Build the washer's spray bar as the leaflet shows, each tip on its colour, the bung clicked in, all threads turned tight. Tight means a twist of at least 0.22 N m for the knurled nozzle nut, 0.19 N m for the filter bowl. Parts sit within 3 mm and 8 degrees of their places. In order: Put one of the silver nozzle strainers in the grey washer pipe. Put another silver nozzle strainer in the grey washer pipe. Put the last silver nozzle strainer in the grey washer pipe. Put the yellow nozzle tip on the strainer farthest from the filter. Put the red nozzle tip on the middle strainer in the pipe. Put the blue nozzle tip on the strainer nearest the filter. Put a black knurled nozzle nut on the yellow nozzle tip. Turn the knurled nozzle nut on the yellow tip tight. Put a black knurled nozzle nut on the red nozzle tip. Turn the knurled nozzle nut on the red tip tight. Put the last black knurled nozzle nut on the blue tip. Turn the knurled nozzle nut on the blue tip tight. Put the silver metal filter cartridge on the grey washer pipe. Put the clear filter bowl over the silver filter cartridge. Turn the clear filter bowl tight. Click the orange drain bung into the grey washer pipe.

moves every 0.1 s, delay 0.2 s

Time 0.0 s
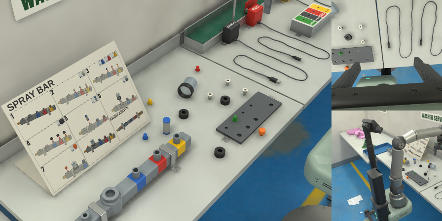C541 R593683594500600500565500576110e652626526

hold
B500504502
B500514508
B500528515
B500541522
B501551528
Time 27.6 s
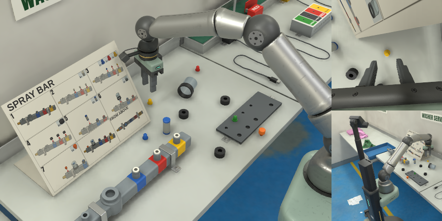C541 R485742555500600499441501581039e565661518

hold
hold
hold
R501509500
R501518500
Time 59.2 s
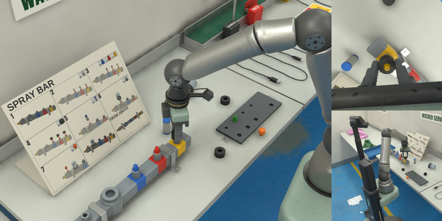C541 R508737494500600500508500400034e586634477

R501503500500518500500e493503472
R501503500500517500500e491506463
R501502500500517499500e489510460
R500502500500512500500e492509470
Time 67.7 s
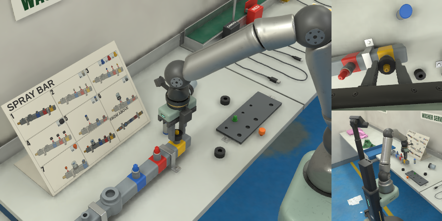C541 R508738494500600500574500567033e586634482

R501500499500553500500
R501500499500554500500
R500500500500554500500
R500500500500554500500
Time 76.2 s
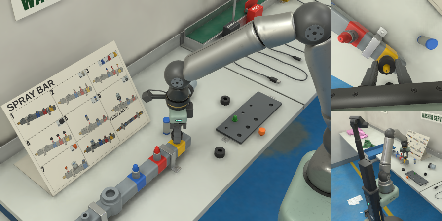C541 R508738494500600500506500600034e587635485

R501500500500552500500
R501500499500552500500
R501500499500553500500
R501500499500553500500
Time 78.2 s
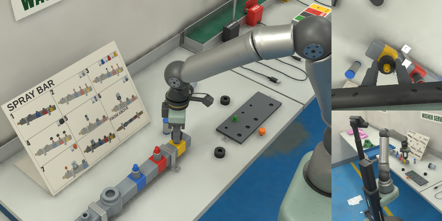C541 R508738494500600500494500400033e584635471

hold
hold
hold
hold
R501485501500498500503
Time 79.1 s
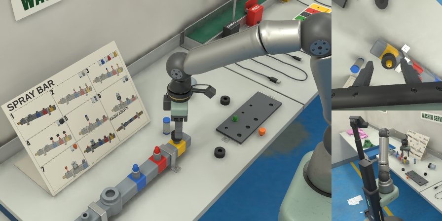C541 R510731496500600500504500400055e587634472

R533503548500448500500
R533509549500448499500
R534510549500448499500
R533510548500448500500
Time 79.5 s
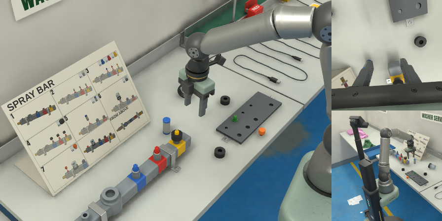C541 R524729517500600500572500430055e596630479

R533510548500449500500
R533511548500449500500
R532513547500448500500
R531520545501448500500
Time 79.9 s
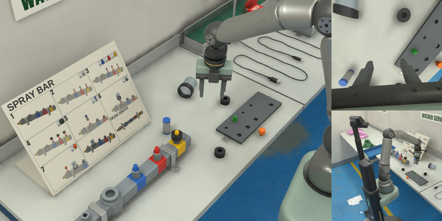C541 R539734539500600500600500502055e599630487

R528527540501451500500
R517528524500466500500
R507525509500483500500
R501515501501493500500
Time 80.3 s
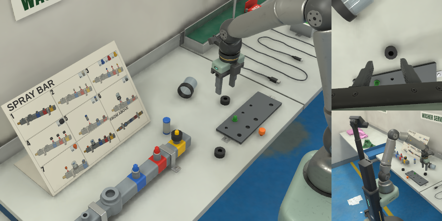C541 R552744557500600500573501569055e597633497

hold
hold
hold
R500509500
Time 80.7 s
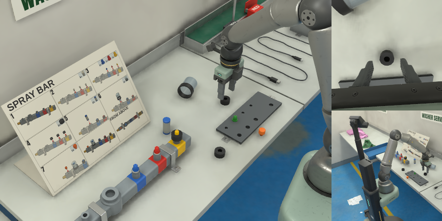C541 R553749558500600500565500576055e595635501

R500517501
R500519501
R500516500
R500509500
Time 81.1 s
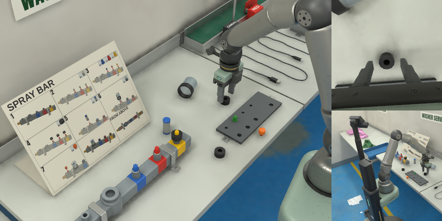C541 R553754558500600500565500576055e593636502

hold
hold
hold
R500500500500500500471
hold
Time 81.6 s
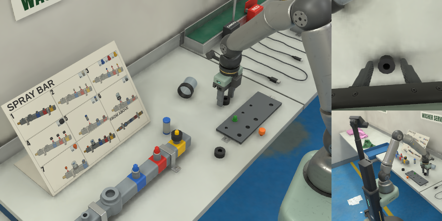C541 R553757558500600500565500576055e591637504

hold
hold
R499498499500499500500
R498487497500497500500
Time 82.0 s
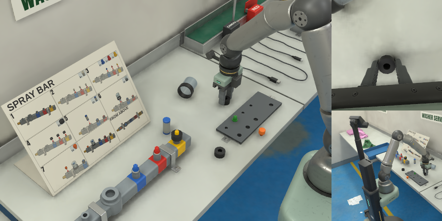C541 R553757558500600500565500576034e591637504

R495475493500493500500
R487471483500476500500
R480474473500458499500
R476479467500451499500
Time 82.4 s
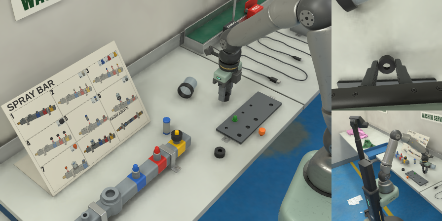C541 R551750556499600500557500582034e594635501

R475483465500450500500
R475485465499450500500
R474486464499450500500
R473486464500450500500
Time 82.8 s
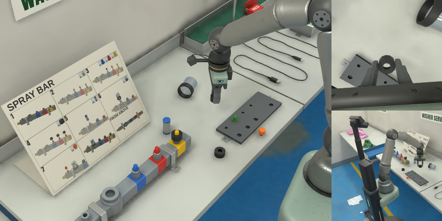C541 R540741541500600500485500599034e599632495

R474486464500450500500
R474487464499450500500
R474487464499450500500
R474487465500450501500
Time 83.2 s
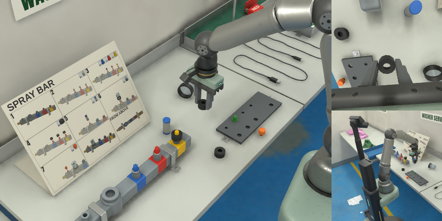C541 R529734525501600500420500560034e599631491

R474487465500450501500
R474487464500450500500
R473486464500450500500
R474486464499450500500
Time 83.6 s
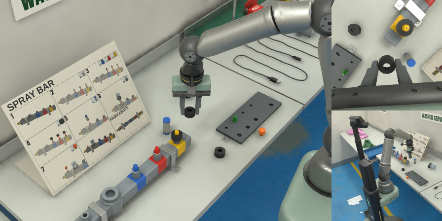C541 R518729511500600500400500495034e597631490

R474487464499449500500
R474488464500450500500
R475491466500452500500
R480496473500462500500
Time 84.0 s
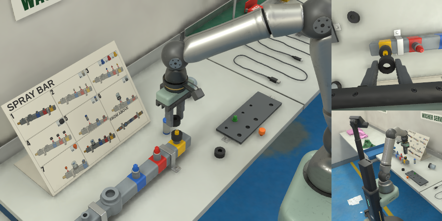C541 R507723494500600500433500426034e591633490

R486501480499473501500
R489503484499477501500
R488504485500478500500
R491509488500481500500e486511516
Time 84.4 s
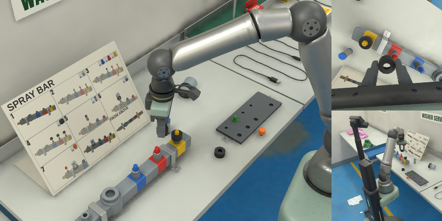C541 R497721481500600500490500400034e584637491

R495517493500486500500e488513525
R498517499500492500500e491510519
hold
hold
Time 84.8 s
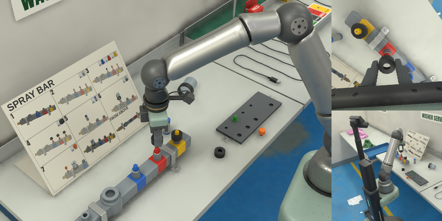C541 R494726477500600500516500401034e578641497

hold
R500501500
hold
hold
hold
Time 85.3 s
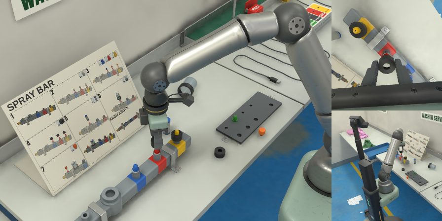C541 R494727477500600500517500402034e577642499

hold
R500510500e497504507
R500520500e494508512
R500522500e493508509
R500517499
